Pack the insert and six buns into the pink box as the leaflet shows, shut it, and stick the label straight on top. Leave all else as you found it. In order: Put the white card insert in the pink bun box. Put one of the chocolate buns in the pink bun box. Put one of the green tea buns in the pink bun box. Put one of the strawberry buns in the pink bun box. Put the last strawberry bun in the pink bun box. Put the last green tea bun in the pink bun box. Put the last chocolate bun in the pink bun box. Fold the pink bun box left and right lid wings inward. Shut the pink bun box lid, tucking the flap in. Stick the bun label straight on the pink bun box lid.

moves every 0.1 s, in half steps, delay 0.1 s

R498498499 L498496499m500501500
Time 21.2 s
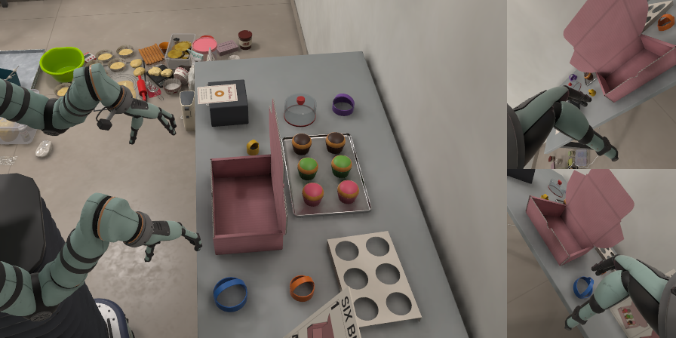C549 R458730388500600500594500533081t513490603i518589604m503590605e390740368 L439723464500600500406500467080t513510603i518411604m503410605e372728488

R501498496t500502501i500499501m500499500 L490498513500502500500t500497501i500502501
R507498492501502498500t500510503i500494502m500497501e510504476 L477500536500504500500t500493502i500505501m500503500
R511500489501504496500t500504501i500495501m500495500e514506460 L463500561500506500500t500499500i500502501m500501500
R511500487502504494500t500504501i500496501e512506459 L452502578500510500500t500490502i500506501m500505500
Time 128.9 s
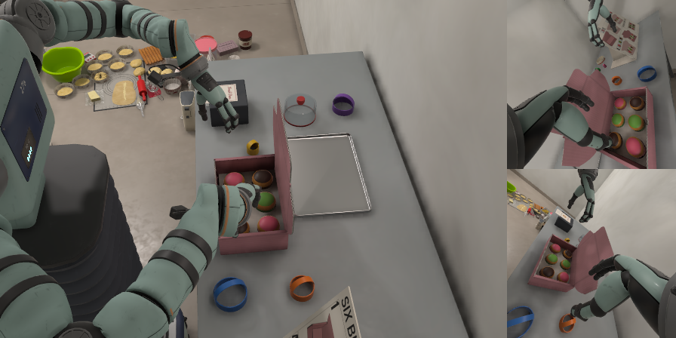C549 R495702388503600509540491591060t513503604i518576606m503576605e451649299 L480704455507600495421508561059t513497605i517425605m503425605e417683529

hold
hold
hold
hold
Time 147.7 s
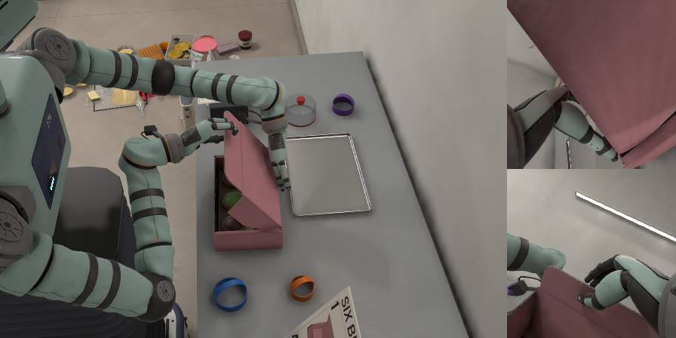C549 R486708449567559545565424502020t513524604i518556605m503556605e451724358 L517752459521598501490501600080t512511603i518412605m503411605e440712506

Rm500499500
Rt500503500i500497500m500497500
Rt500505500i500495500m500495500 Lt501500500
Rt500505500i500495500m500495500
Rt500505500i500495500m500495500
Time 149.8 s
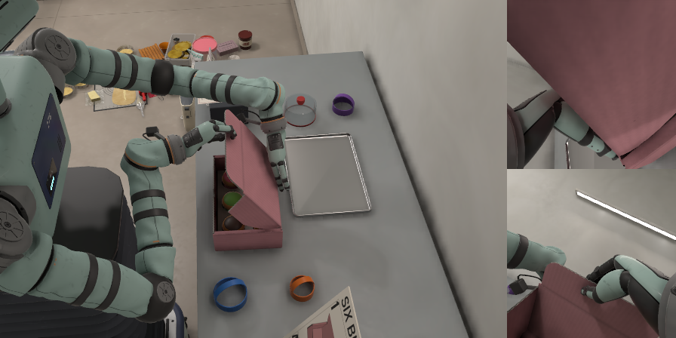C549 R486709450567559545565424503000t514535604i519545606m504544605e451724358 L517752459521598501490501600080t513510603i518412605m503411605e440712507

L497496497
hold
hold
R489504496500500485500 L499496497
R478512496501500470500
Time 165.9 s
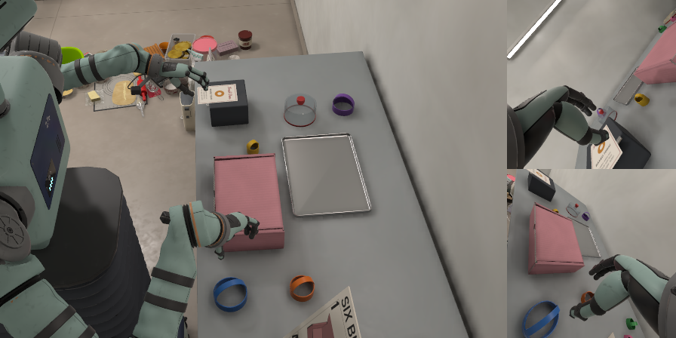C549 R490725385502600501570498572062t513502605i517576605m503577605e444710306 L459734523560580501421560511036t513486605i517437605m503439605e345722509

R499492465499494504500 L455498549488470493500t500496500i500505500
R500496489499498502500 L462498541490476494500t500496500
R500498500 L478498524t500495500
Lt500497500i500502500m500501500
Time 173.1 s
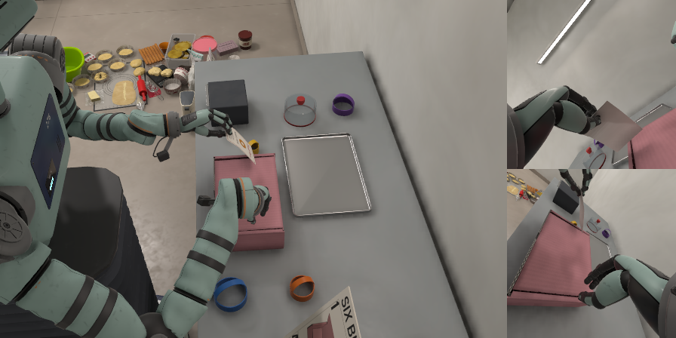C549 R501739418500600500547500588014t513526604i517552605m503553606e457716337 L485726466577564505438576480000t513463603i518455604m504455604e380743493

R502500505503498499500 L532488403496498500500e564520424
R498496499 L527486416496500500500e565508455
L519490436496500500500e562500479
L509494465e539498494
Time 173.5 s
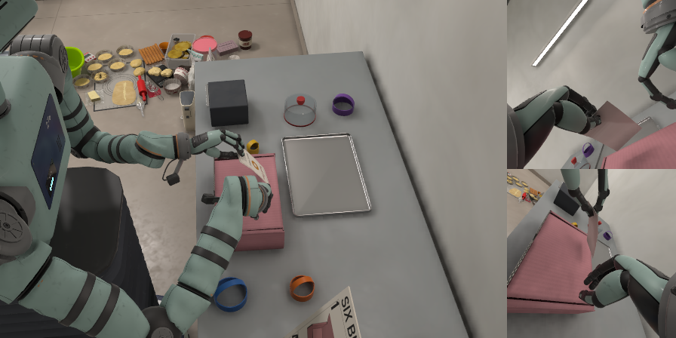C549 R502740419500600501545499589012t513527604i517551605m503552606e457716337 L493724446576564505438575477000t514463603i518455604m504455604e393745482

hold
hold
L497496501
hold
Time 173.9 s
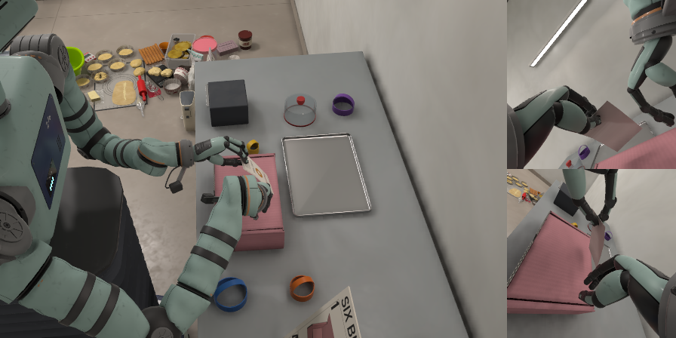C549 R502740419500600501545499589012t513527604i517552605m503552606e457716337 L493724444576564504438575476000t514463603i518455604m504455604e395745482

hold
L499498502
hold
hold
hold
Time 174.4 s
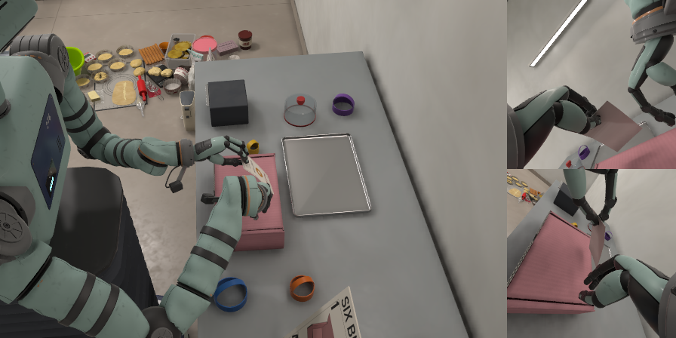C549 R502740419500600501545499589012t513527604i517552605m503552606e457716337 L494724444576564504438575477000t514463603i518455604m504455604e395745482

L498508499511508500500
L498518499522518500500
L498522499523522501500
L498522499519518501500
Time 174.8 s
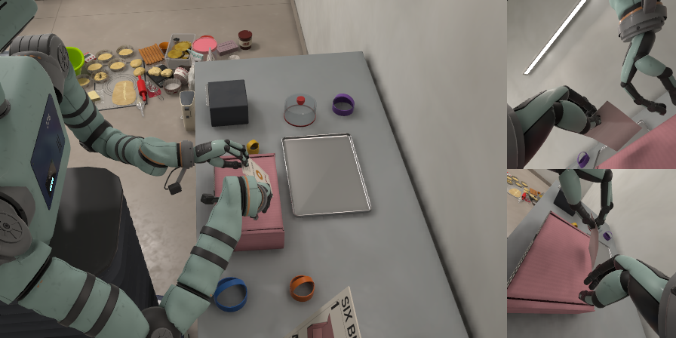C549 R502740419500600501545499589012t513527604i517551605m503552606e457716337 L494728444577564504436577493000t514463603i518455604m504455604e396743490

L490524498511512500500
L482528497
L477530499e477498510
R497498503 L473530498e476500508
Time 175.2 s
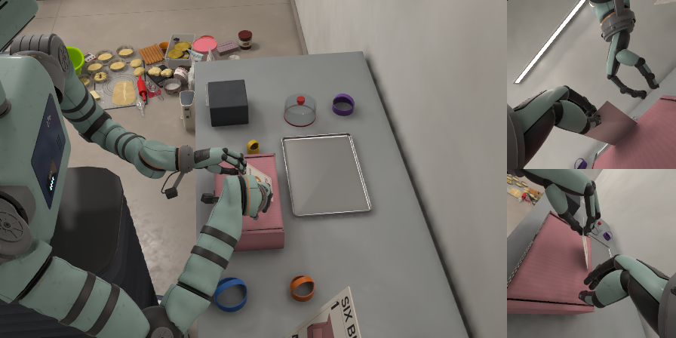C549 R502740419500600501545499589012t513527604i517552605m503552606e457716337 L491734443577564503436577500000t514463603i518455604m504455604e392742495

R498502521 L475532499e474500505
R497508540 L481534499
R496512561498500499500 L483534500
R496514571 L485532500
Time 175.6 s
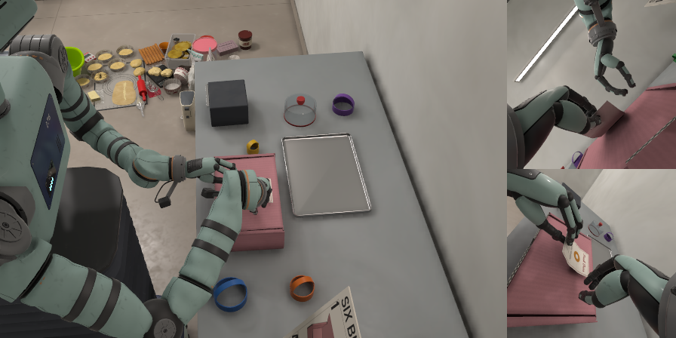C549 R502741425500600501546499589012t513527604i517551605m503552606e457716341 L487741443577564503436577500000t514463603i518455604m504455604e388742495

R497516574 L487530499t502488495i499512494m500507496
R496518569 L492526499t502491496i499509496m500505497
R495518556e510484540 L494514500t500497499i500503499m500502499
R494518543e514480525 L498502499t500501500i500499500m500499500
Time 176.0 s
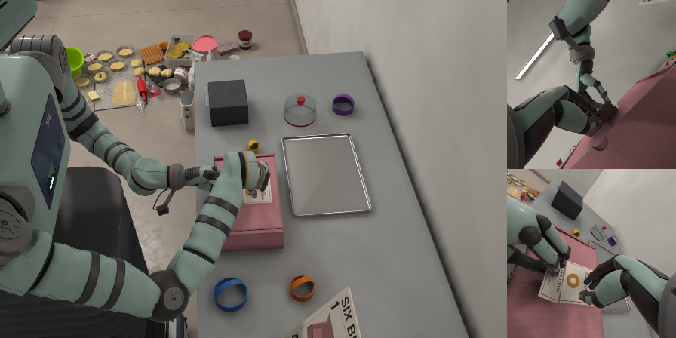C549 R501746441500600500545500589012t513527604i517551605m503552606e459716355 L485748443577564503436577500000t514464603i517455604m504455604e384742495

R498520523e508490514 L503496499t500501500i501498500m500498500
R500518506 L503494499t500499500i500499500m500499500
R498512499 L503494499t500501500m500499500
L503494499t500504500i500496500m500496500
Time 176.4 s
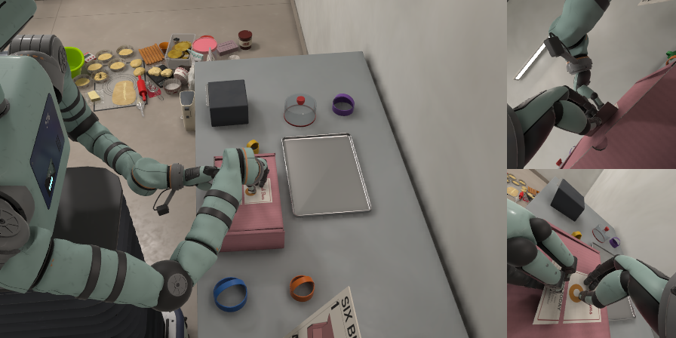C549 R501749446501600500546499589011t513527604i517551605m503551605e461713358 L485747443577564503436577500000t513465603i518453604m504454604e385742495

Lt500509501i500494501m500494501
Ri501501500 Lt500511501
Ri501502500 Lt500511501i500496501m499496501
Lt500509500
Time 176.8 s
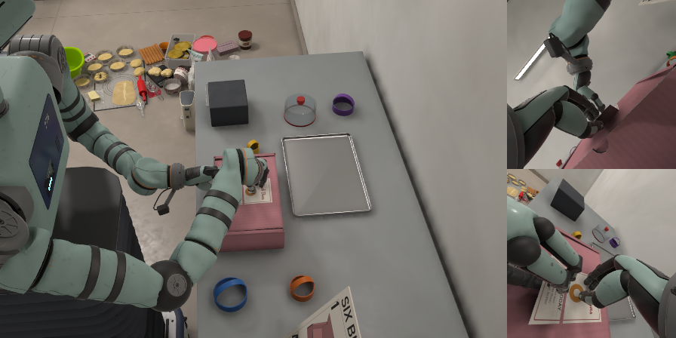C549 R501749446501600500546499589011t513527604i518551605m503551605e461713359 L485747443577564503436577500014t513475604i518448605m504448605e385742495

Rm500502501 Lt500506500
hold
Ri500501501 L497498501
Rt500500501m500503501 L496498500
Lt499503501
Ri499502501 L494498500
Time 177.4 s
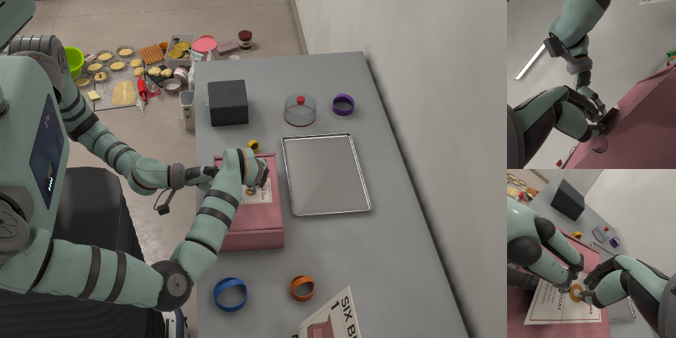C549 R501749446501600501545499589012t513527604i518551605m503551605e461713359 L485747443577564503436577500017t513477604i518447605m503447605e385742495

L494498500
L493498502t499503502
L496498500
L496498500t499502501
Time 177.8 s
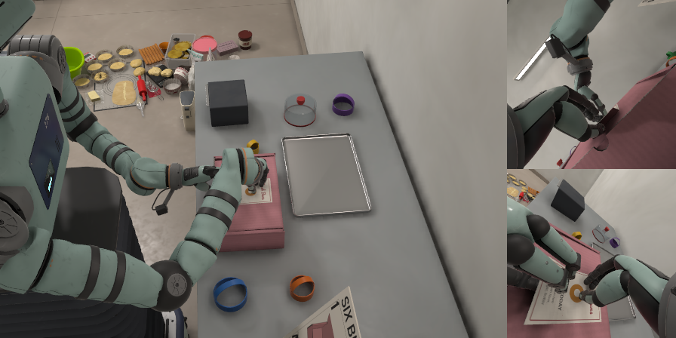C549 R501749446501600500545499589012t512528605i517551606m503553605e461713359 L484747443577564503436577500016t513476605i518447605m503447605e384742495

Rm500501501 L496498500
L496498500
Rt501499500m500500501 L496498500t500502500
Ri501502500 L496500500
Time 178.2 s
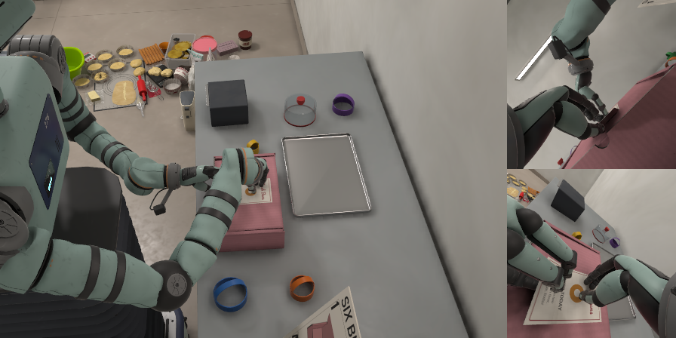C549 R501749446501600501545499589012t512527605i517551606m503552605e461713359 L483747443577564503436577500016t512476605i518447605m503447605e383742495

Rt502499500 L494500500t500501500
L492498499
Rt502500500i500502500 L486494499e493498506
L475488499501498503500t500501500e485498505
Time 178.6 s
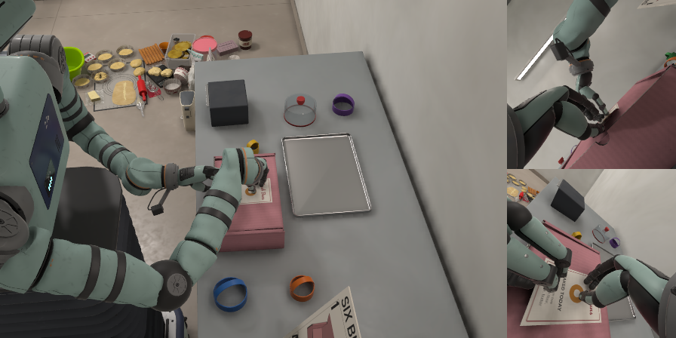C549 R501749446501600501545499589013t512527605i518552605m504552605e461713359 L481747443577564503436577500017t512476605i518447605m503447605e381742496

L471476508500500511500i500498500m500498500e481494510
L475460525498504521500e487488527
L489458545501510526500t501501500i500497500m500497501e507476554
Ri500500501 L506468560505518526500e528460586
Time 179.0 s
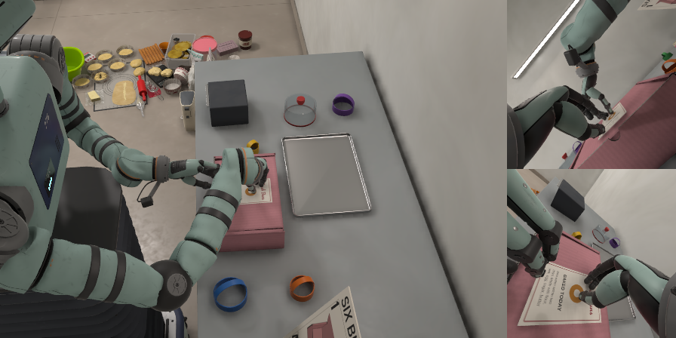C549 R501749446501600501545499589013t512527604i518553605m504552605e460713359 L475741447569572501428569501019t512477605i518445605m503445605e379739502

L516474569505524526500t500503500i500497500m500497500e542438607
Ri500499500 L520476570505526526500e547416615
R500512496t502501500 L520476570507526526500t500504500i500496500m500496500e550394614
L518476569506524528500m500497500e544374606
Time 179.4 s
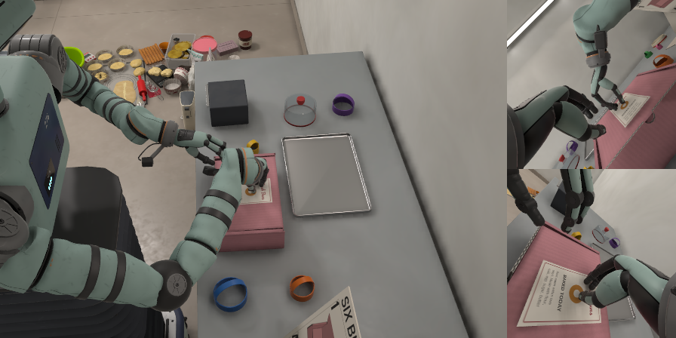C549 R501749446501600501545499589013t512526605i518552606m504551605e460713359 L478737460556583494419556515024t513479605i518443605m503443605e386727521

L519476567504524527500t500504500i500496500m500496500e539356593
Rt502502500m500502501 L519476567504524527500
L519476567507524526500t500503500i500497500m500497500
Ri500499500 L519478561506522524500
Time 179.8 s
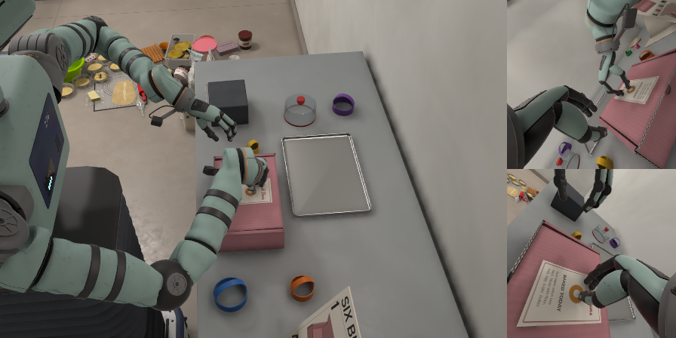C549 R501749446501600501545499589013t512526605i518552605m504551605e461713358 L481732477534593489414536535032t513483605i518438605m503438605e396688543

L514482546502514518500m500498500
Rm500502501 L506488522
L500496504501502503500
Rt502502499
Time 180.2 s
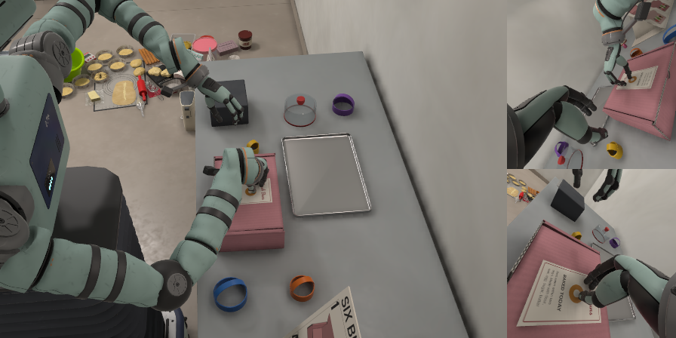C549 R501749446501600501545499589013t513526605i518552605m504551605e461713358 L483729485524596488414527543035t513484605i518437606m503436605e398675545

hold
R498510495500504500500t502499499i499502500m500506501
R494508493499512502500
R493506491497520501500t499494500i499506500m499510501
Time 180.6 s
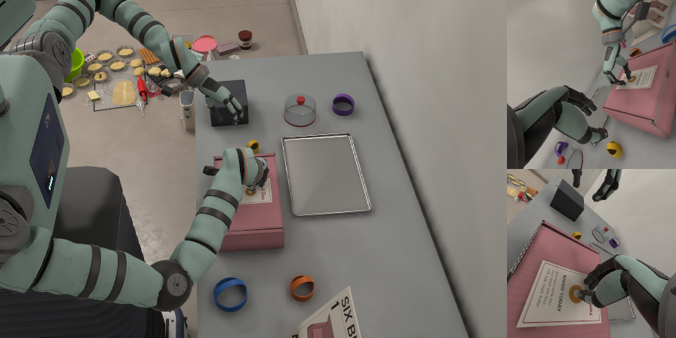C549 R501749446501600501547499588012t514527604i518552605m504552605e460714358 L483729485523597488414526544035t513484605i518437606m503436605e398675545

R493504491497520501500t498495501i500506500m499510501
R493504491497520501500t498493501i500508500m499511501
R492504493497520501500i500508501m500510501
R492504493497520501500t500494500i500509500m500510501
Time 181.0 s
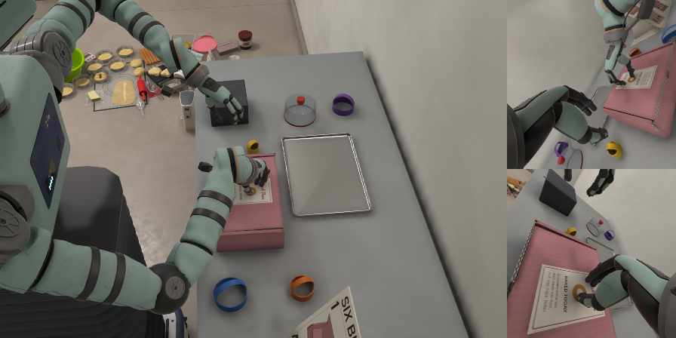C549 R499749445500600500560500580026t513521605i517558605m503560605e458716358 L483729485523597488414526544035t513484605i518437606m503436605e398675545

R493504495499520502500t500495500i500509500m500509501
R493504495499522502500t500495500i500510500m500509501
R491504494497522501500t500495500i500509500m500509501
R491504496497520501500t500494500i500509500m500510501
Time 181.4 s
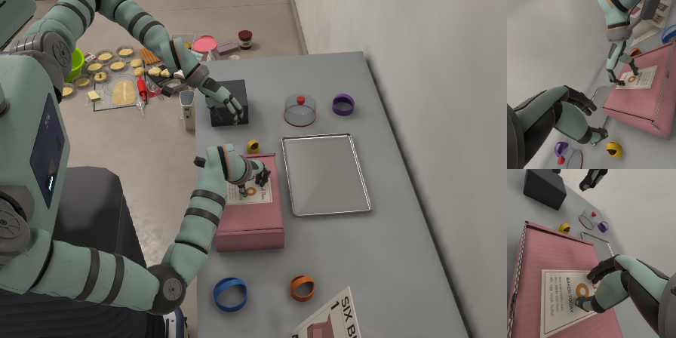C549 R498749444500600500572500569039t513515605i517567605m504567605e456718359 L483729485523597488414526544035t513484605i518437606m503436605e398675545

R491504496499520502500i500508500
R491504496499520502500t500494500i500508500m500509501
R491504496499520502500m500508501
R490506498499520504500t500494500i500501500m500509500
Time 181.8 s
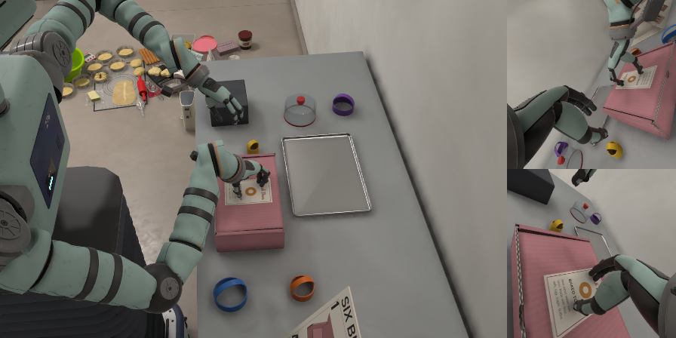C549 R496749444500600500581500558053t512509605i517576605m504574605e454720362 L483729485523597488414526544035t513484605i518437606m503436605e398675545

R490506498499520504500i500498500
R493506497497516501500i500497500m500506501
Rm499503501
R500492496i500497501m499501502e508492501
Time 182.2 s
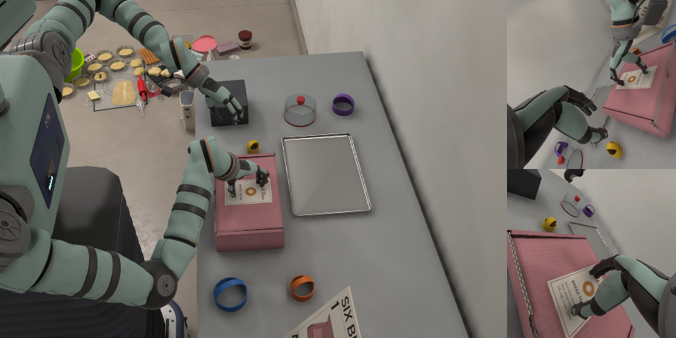C549 R494749444500600499588500547061t512505605i517576605m504580604e452722364 L483729485523597488414526544035t513484605i518437606m503436605e398675545

R500470494m499500502e521478495
R497450481502500501500m500496501e530470478
R488444459504498495500m500494500e531474450
R483450435506496491500e507500432
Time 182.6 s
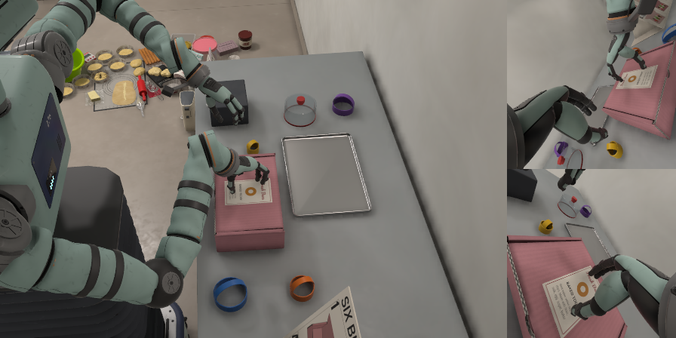C549 R494742442500600500588500547059t512504605i517574606m503579606e458717358 L484730485523597488414526544035t513484605i518437606m503436605e398675545

R481464417507496488500i500501499
R480472408508496486500
R479476406508494486500
R481476407508494486500
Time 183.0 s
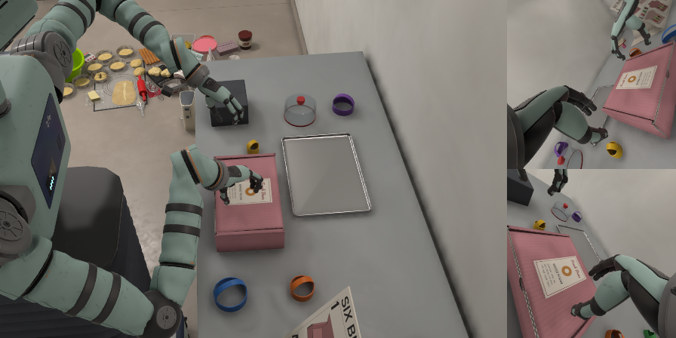C549 R491735424510599506586488550058t512504605i517575605m503575606e453721338 L483729485523597488414526544035t513484605i518437606m503436605e398675545

R482478409508496486500
R483480418507496488500
R484484431504496489500
R488488454503498493500
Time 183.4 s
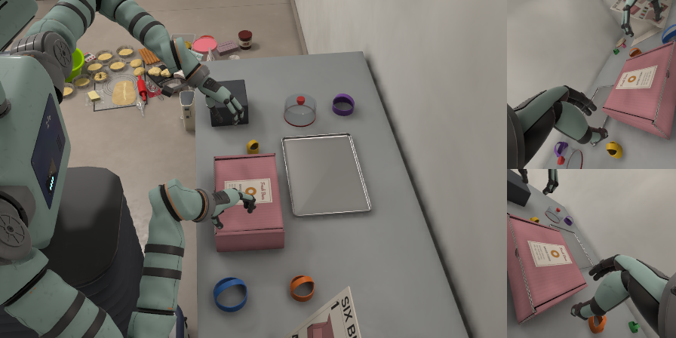C549 R488730407520597513582477552058t512504605i517575605m503575606e445720319 L483729485523597488414526544035t513484605i518437606m503436605e398675545

R495492481
hold
R501498498
hold
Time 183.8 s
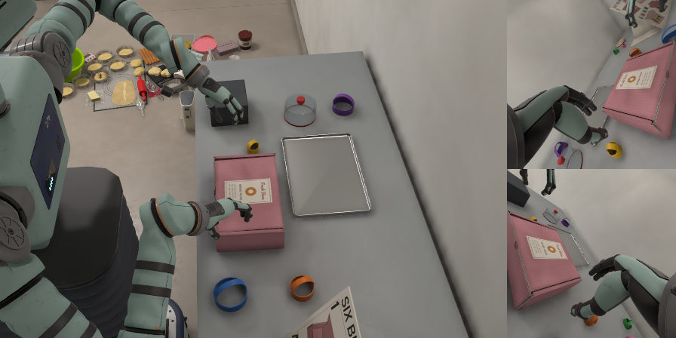C549 R487729403522597514581474552058t512504605i517575605m503575606e444719316 L483730485523597488414526544035t513484605i518437606m503436605e398675545

hold
hold
hold
R499498497
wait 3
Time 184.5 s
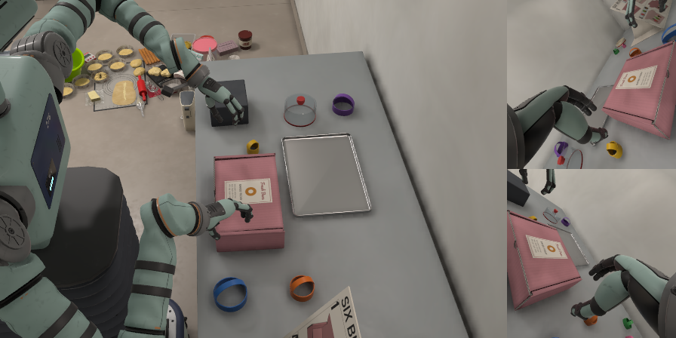C549 R488729402522597514581474552058t512504605i517575605m503575606e444719316 L483730485523597488414526544035t513484605i518437606m503436605e398675545

R495504517497488503500t500501500i500498501 Lt500503500i500497500m500498500
R494512538493476506500t500506500i500495500m500498499 Lt500502500i500498500
R495514550493470506500t500501500i500497500 Lt500505500i500496500m500496500
R497514552493470506500t500504500i500495500m500495500 Lt500502500i500499500m500499500
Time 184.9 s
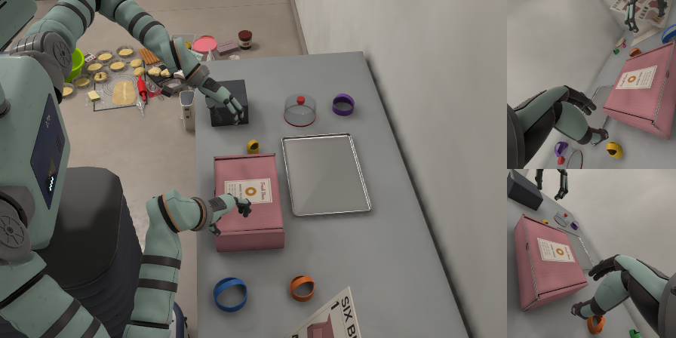C549 R487732408518598512575479562054t513507605i517572605m503574605e446718318 L483729485523597488414526544039t512486605i518435606m503435605e398675545

R495514550491470507500t500504500i500495500m500495500 Lt500505500i500495500m500496500
R494514549491468507500t500504500i500495500m500495500 Lt500502500i500498500m500499500
R493514551493468508500t500504500i500495500m500495500 Lt500505500i500495500m500495500
R495514552493470508500t500504500i500495500m500495500 Lt500502500i500498500m500498500
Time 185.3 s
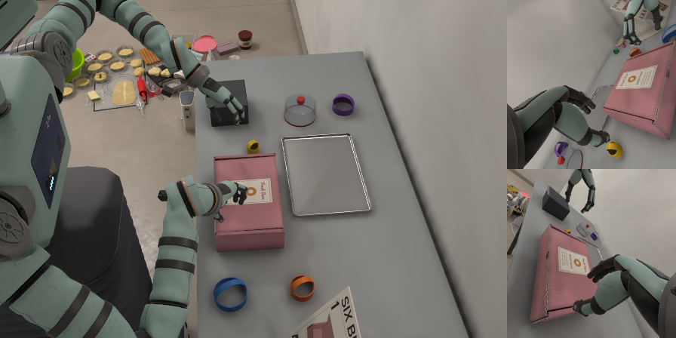C549 R485736421509599508557488581044t513511605i517566605m503568605e455714328 L483730485523597488414526544046t512490605i518431606m503431605e398675545

R495514550493470506500t500504500i500495500m500495500 Lt500505500i500495500m500494500
R495514552493470506500t500506500i500495500m500495500 Lt500503500i500497500m500497500
R493518555493470508500t500504500i500495500m500495500 Lt500506500i500495500m500495500
R494526558493472506500t500504500i500496500m500495500 Lt500503500i500497500
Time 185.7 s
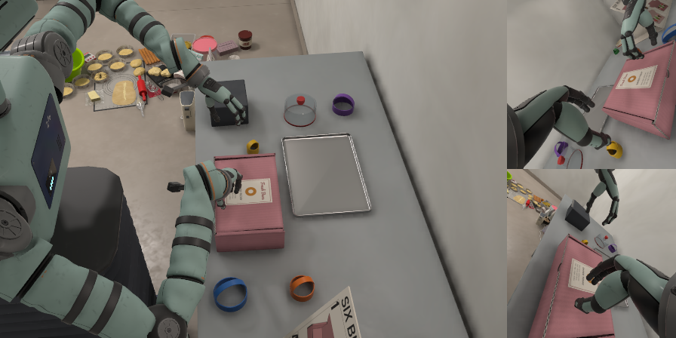C549 R485740431503600504540495592034t513515605i517561605m503563605e460712336 L483730485523597488414526544054t512494605i518427606m503427605e398675545

R496532554497482503500t500504500m500495500 Lt500505500i500495500m500495500
R496536543t500505499i500498500m500499500
R495534524500498500500t501512497i500493498m500497499
R495526507t500501500i500499500m500499500
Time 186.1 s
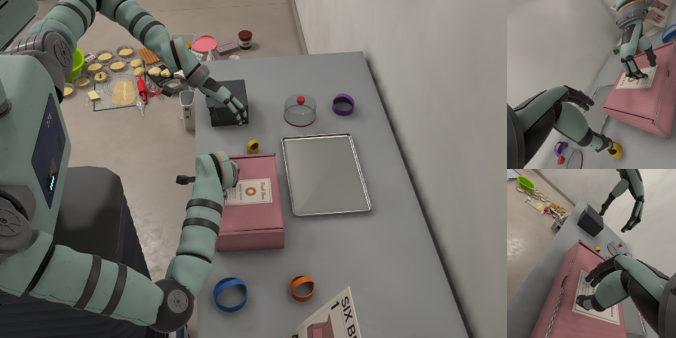C549 R484749443500600501529500596023t513522604i517556605m503559605e461713349 L483730485523597488414526544065t512499605i518422606m503422605e398675545

R498512499t500505499i500497499m500497499
Rt500504499i500498500m500498500
Rt500503500
R500500496i500499500
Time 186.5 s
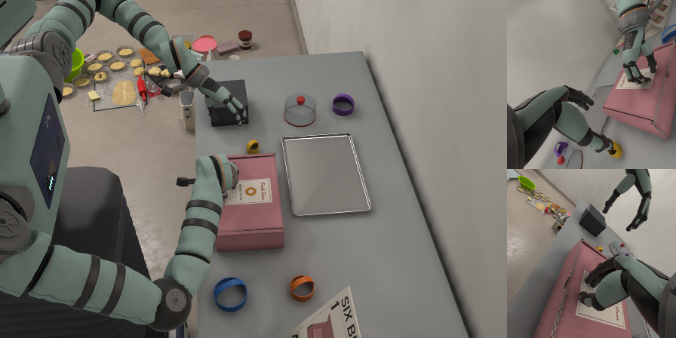C549 R483750443500600501528499596015t513527603i517553604m503556604e461713349 L483729485523597488414526544065t512500605i518422606m503422605e398675545

R500480494t500498501i500501501m500500501
R500456489501504498500t500494501i500504501m500503501
R499444470503514497500t499488501i500510501m500508501
R501448449506524496500t499494501i500504501m500503501
